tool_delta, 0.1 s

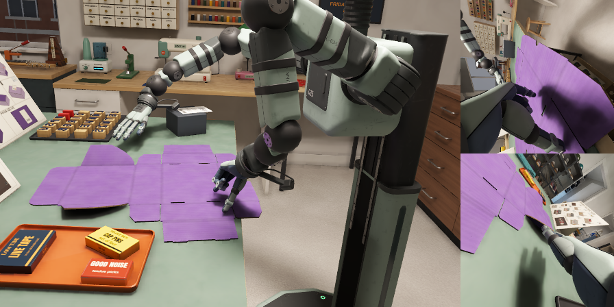R -277 423 1179, -13 98 -15, -35 -18 -92, 25, tips 46 87 63, 23 121 82, 4 129 86, -15 121 82. L -2 424 816, -48 87 -10, 24 2 -97, 61, tips 13 10 103, 13 -89 104, 5 -37 63, -8 -34 56. Base. Camera 442, 2 36 93, 100 -5 0

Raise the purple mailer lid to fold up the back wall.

R497501517500501497501i500500500m500499501r500500499 L505501508500500500499t501500500i500500500m500500500r500500500 B500500500
